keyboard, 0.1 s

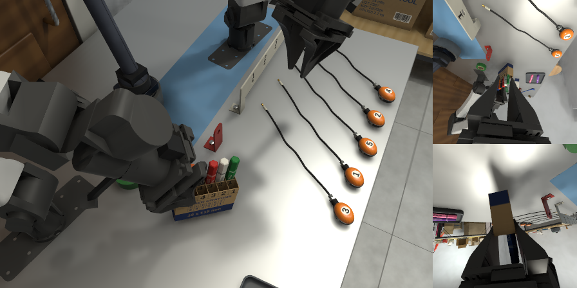R -59 488 253, 66 73 20, -29 0 96, 34. L 125 383 420, -43 84 -33, 65 3 -76, 23. Camera 571, -2 82 58, 100 2 0

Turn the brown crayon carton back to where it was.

R> a1 s6 e5 x1 L> x1
